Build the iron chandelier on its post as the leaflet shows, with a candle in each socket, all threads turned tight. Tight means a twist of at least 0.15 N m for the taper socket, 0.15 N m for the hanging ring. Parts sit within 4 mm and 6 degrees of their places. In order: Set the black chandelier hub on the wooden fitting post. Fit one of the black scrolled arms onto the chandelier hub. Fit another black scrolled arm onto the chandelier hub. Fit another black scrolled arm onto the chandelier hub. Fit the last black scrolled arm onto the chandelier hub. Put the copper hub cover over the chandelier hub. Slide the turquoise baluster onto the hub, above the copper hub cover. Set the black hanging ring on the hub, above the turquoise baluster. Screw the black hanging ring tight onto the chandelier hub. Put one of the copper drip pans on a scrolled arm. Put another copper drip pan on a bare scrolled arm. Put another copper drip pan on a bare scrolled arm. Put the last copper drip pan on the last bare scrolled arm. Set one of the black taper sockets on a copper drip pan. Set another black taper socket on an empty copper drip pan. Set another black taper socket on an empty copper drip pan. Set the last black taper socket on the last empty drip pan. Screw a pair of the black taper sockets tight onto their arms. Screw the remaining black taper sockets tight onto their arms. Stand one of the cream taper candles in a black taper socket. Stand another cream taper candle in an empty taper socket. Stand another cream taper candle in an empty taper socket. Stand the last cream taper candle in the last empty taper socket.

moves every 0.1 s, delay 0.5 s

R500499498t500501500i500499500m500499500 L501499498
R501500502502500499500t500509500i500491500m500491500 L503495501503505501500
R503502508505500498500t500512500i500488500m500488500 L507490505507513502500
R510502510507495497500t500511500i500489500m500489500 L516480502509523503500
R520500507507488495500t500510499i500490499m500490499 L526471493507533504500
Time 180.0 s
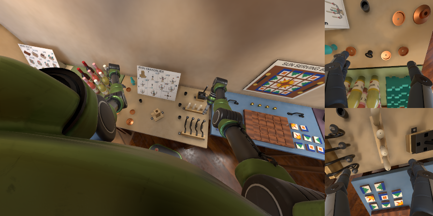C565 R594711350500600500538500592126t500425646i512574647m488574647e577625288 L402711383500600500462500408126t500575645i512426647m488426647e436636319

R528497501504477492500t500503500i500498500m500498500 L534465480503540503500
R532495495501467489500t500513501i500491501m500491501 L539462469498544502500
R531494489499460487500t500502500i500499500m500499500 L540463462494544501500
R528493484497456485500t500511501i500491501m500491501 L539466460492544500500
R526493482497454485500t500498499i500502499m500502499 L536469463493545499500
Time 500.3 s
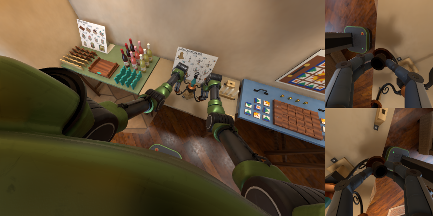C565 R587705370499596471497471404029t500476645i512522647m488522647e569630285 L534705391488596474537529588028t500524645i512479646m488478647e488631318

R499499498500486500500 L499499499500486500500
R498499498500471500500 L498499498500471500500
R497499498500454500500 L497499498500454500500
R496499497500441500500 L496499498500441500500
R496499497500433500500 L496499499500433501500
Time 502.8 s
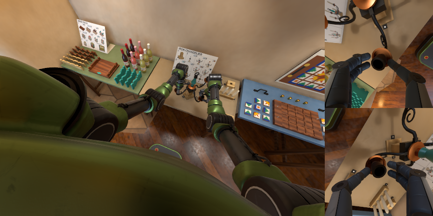C565 R587705369484595526451470582038t500472645i512527646m488527646e569630285 L534705390495595529517530406038t500528646i512473646m488473647e488630318

R500499500501448499500 L501498500500447499500
R500499500501466499500 L500499500501466499500
L500499499
R500499499500493500500
L500498498500498500500
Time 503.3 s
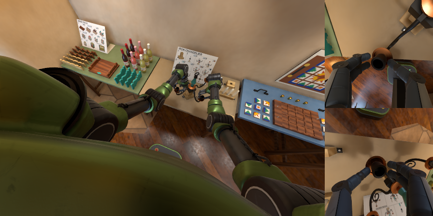C565 R587705369470595500405470503038t500472645i512527646m488527646e569630286 L534705391473596511588530463038t500528646i512473646m488473647e488630318

hold
hold
L499499499
R499498498t500504500i500496500m500495500 Lt500494500i500505500m500506500
hold
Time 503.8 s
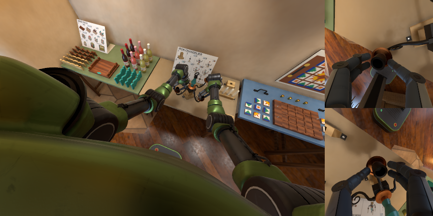C565 R588705369472596492408471474038t500472645i512527646m488527646e569630285 L535705390471596503595529491038t500528646i512473646m488473647e488631318

Lt500494500
Rt500504500i500496500m500495500 Lt500494499i500505500m500506499
Rt500504500i500496500m500495500 Lt500499499i500504500m500506499
Li500505500m500505500
Rt500499500i500496500m500501500 Lt500498499i500501500m500501500
Ri500496500m500501500 Lt500488497i500506498m500506498
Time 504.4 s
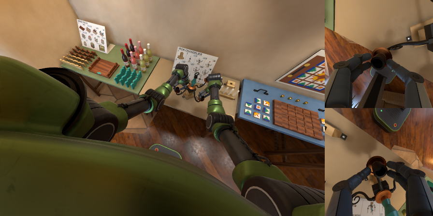C565 R587705369472596492408471474031t500475645i512524646m488523646e569630285 L535705390471596503595529492029t500524646i512477646m488478647e488631318

Rt500504499i500498500m500496499 Lt500479492i500513495m500512495
Rt500514496i500493498m500489497 Lt500474489i500518493m500517493
Rt500516495i500492497m500488496 Li500518493
Rt500516494i500489496m500487496 Li500519493m500517493
R499499498501508500500t500516494i500488496m500486495 L499498499500507500500
R499499498500521500500m500485495 L498498498500521500500
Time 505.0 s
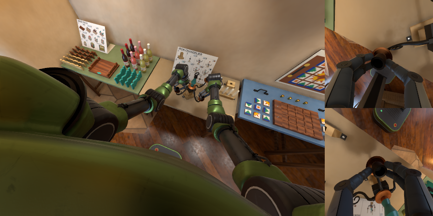C565 R587705369472596492408471474027t500477645i512520647m488521647e569630285 L535705390471596503595529492023t500521645i512480647m488482646e488631318

R499499497500538500500i500488496 L498498497500538500500
R499499496500553500500 L498498496500553500500
R499499496500564500500t500518493i500486495m500483494 L498498496500564500500
R498499496500570500500t500520492i500484494m500481493 L497498497500570500500
R498498496500572500500t500522490i500483493m500480492 L497498497500572500500
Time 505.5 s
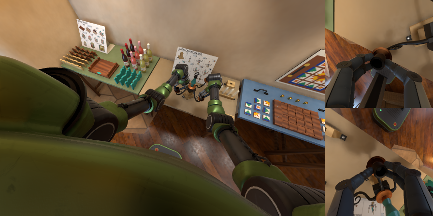C565 R587705369471596494406471481022t500480644i512519646m488520647e569631285 L534705390471596505594529484021t500520645i512480646m488483646e488631318

R497498497499573500500 L497498498499572500500
R497499498499573500500 L497498498499572500500
R497499498499573500500 L497498499499572500500
R497499499499573500500 L497498499500573500500
R497498499500573500500 L497498499500573500500
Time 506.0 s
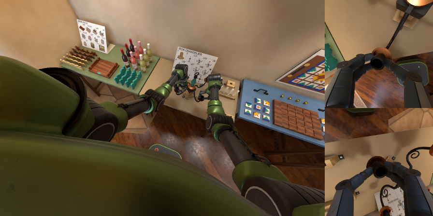C565 R587705368477595519425470559022t500480644i512518646m488520646e569631285 L534705390485595526549530418021t500520645i512480646m488483646e487631318

R497498500500573501500 L498499500500573501500
R497499500500573501500 L498499500500573501500
R497499501500573501500 L498498501500573501500
R497499501500573501500 L499498501501573500500
R497498501501573501500 L499498501501573500500
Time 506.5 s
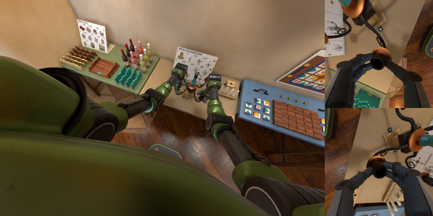C565 R587705368504596529511471595021t500480644i512518646m488519646e569630285 L534705391515595526456530415021t500520645i512480646m488483646e488630319

R498498501501573500500 L499498501501573500500
R498499501501573500500 L500498501501573500500
R499499500501573500500 L500498501501573500500
R499499500501573501500 L501498501501573500500
R500499499501572500500 L501498500501573500500
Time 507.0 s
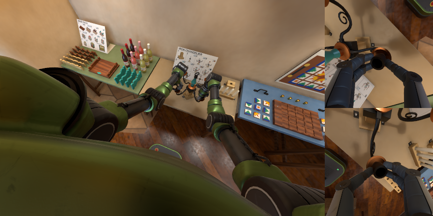C565 R587705369527596511587470539021t500480644i512518646m488520646e569630285 L533705391530595500405530494021t500520645i512480646m488483646e488630319

R501499499501572500500 L501498500501573499500t500478491i500520492
R501499499500572500500 L501498499501573499500
R501499498500568500500 L501498499501567499500
R501499498500559499500 L500498499501559499500
R501499498501544499500 L500498499501543499500
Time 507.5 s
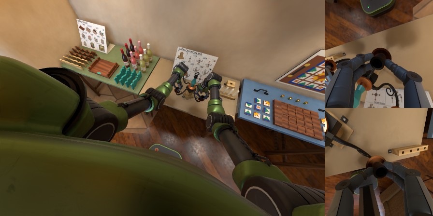C565 R586705369524596483578470445021t500480644i512518646m488519646e569630285 L534706391516595474446530579021t500520645i512480647m488483646e488629319

L499498498500526499500
R500498498500511499500
R499498498
hold
hold
